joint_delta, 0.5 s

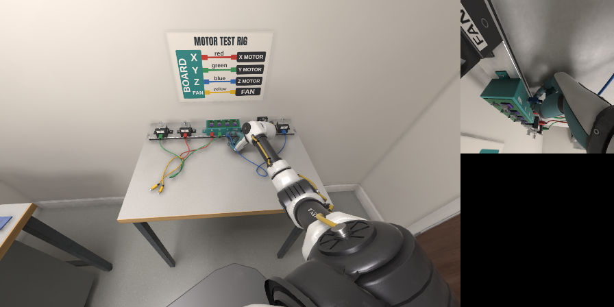R joints 29 31 67 55 -58 151, 641 -440 39, 96 25 -11, -14 10 -99, 0, tips 16 38 124, 16 59 126, 6 45 62, -10 43 56, -22 41 51. Torso joints 349. Base. Head -34 45. Camera 75 -51 631, 56 -40 -72, -56 -83 2

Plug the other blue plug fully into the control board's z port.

R499500501503504499507t500495500i499505500m500500500r500500500l500500500 B500500500
